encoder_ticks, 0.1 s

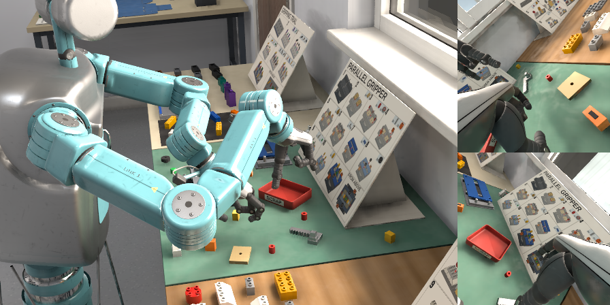R joints 78 40 -50 105 59 -81 22, 592 -160 134, 0 0 -100, 87 50 0, 72, tips 15 -12 123, 15 105 124, 6 44 75. L joints 88 -6 -93 96 35 -86 84, 459 -148 24, 2 -1 -100, -94 33 -2, 30, tips 16 -16 107, 16 -78 108, 6 -44 74. Torso joints 174. Base. Camera 296 -1359 773, 11 90 -42, 99 -15 -6
2931,2500,1484,3247,2724,1122,2303,72,15,-12,123,15,105,124,6,44,75,3045,1979,991,3139,2446,1066,3004,30,16,-16,107,16,-78,108,6,-44,74,174,0,0,2048

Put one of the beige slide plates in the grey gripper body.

2931,2500,1484,3247,2724,1122,2303,72,15,-12,123,15,106,124,6,44,75,3046,1982,993,3143,2447,1065,3003,30,16,-16,107,16,-78,107,6,-43,74,174,0,0,2048
